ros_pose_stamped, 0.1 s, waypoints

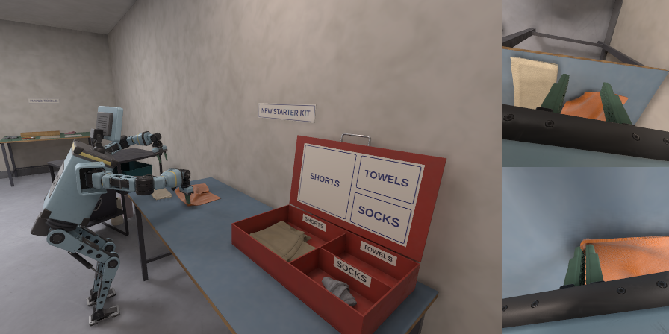R 590 -370 864, 12 2 -99, -17 99 0, 4. L 607 214 1043, 21 -1 -98, 98 0 21, 48. Base. Camera -10 -1946 1561, 56 78 -26, 81 -58 1
right_pose: {position: {x: 0.5901, y: -0.3696, z: 0.8644}, orientation: {x: -0.086, y: 0.995, z: 0.005, w: 0.059}}
right_gripper: {position: 0.0044}
left_pose: {position: {x: 0.6072, y: 0.2139, z: 1.0432}, orientation: {x: 0.704, y: 0.702, z: 0.073, w: 0.079}}
left_gripper: {position: 0.0483}
base: {forward: 0.0000, left: 0.0000, turn_left: 0.000}

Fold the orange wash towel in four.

right_pose: {position: {x: 0.5727, y: -0.4217, z: 0.8650}, orientation: {x: -0.125, y: 0.991, z: 0.006, w: 0.052}}
right_gripper: {position: 0.0067}
left_pose: {position: {x: 0.6079, y: 0.2127, z: 1.0443}, orientation: {x: 0.704, y: 0.702, z: 0.073, w: 0.079}}
base: {forward: 0.0000, left: -0.0004, turn_left: 0.000}
